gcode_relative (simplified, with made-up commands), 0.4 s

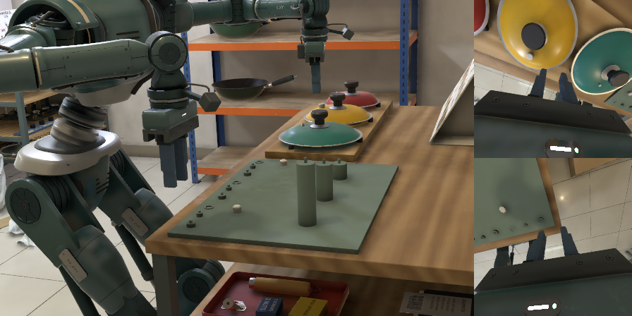R 366 -364 111, 0 -1 -100, -2 -100 1, 30. L 413 380 121, 0 0 -100, 22 -98 0, 26. Base. Camera 880 -1374 461, -36 89 -28, 93 35 -6

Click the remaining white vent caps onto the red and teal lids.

T1 G91 G1 X18.0 Y38.4 Z-13.9 A-0.1 B0.0 C0.5 S29.9
T2 G91 G1 X2.4 Y-108.1 Z8.3 A-0.3 B-0.2 C-3.9 S30.2
